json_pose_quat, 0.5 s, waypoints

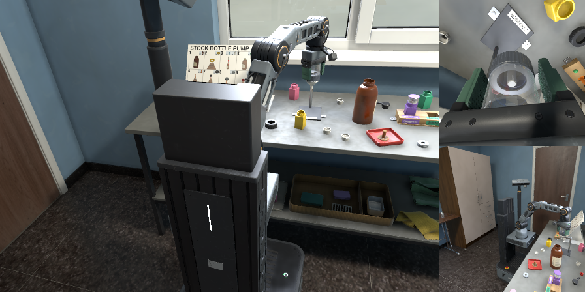R 548 -166 194, 0 0 -100, -84 54 0, 70. Base. Camera -761 -269 682, 78 32 -54, 34 -94 -7
{"arm": {"position": [0.548, -0.166, 0.194], "rotation": [0.001, 0.479, -0.878, 0.001], "gripper": 0.070}, "base": [0.000, 0.000, 0.000]}

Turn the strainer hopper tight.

{"arm": {"position": [0.548, -0.166, 0.195], "rotation": [0.000, 0.700, -0.714, 0.001]}}
